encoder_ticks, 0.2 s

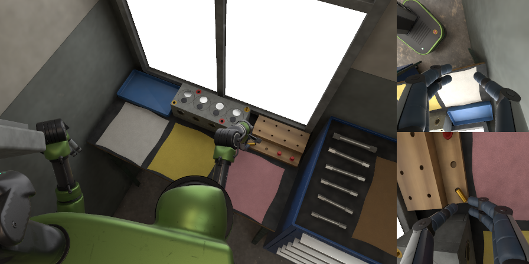R joints 17 -4 108 -25 -57 -161, 493 -417 59, 8 -25 -97, -81 54 -20, 19, tips 0 -18 146, 12 17 146, -12 18 146. L joints 0 4 131 -25 -102 -153, 468 269 214, 0 0 -100, 76 64 0, 40, tips 0 29 146, 12 -28 147, -12 -28 147. Torso joints 648. Base. Camera -28 -263 1247, 44 4 -90, -6 -100 -7
2239,2001,3281,1769,1398,214,19,0,-18,146,12,17,146,-12,18,146,2053,2097,3543,1766,892,309,40,0,29,146,12,-28,147,-12,-28,147,648,0,0,2048

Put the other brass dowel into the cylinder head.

2240,2000,3276,1768,1403,217,19,0,-18,146,12,18,147,-12,18,146,2053,2097,3543,1766,892,309,40,0,29,146,12,-28,147,-12,-28,147,648,0,0,2048
